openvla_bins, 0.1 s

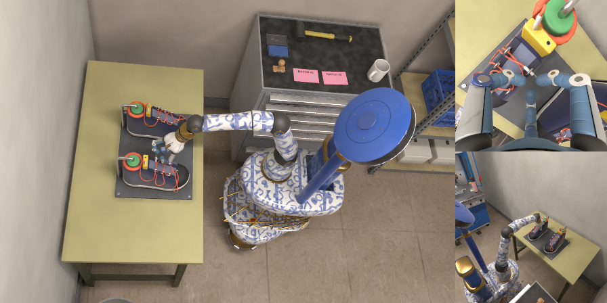R -286 15 1947, -64 49 59, -30 -87 39, 19, tips 0 -18 133, 15 9 132, -15 9 132. Base. Camera 1962, 17 -43 -89

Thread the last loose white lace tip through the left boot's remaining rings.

128 128 128 119 133 136 35 128 128 128 128 128 128 128 128 128 128 128 128
